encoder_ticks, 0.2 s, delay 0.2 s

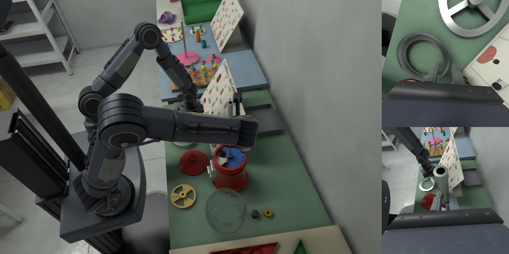R joints -17 30 -24 90 48 64 73, 530 -87 387, 14 75 -64, 98 -19 0, 16. L joints 7 56 -3 100 -37 28 -46, 457 231 54, -3 -2 -100, 94 34 -4, 32. Torso joints 578. Base. Camera 299 -638 1050, 11 65 -75, 96 -27 -10
1854,2389,1771,3071,2590,2777,2876,16,2130,2681,2009,3185,1629,2367,1526,32,578,0,0,2048

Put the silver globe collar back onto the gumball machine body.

1864,2399,1775,3079,2598,2767,2857,0,2130,2681,2009,3185,1629,2367,1526,32,578,0,0,2048
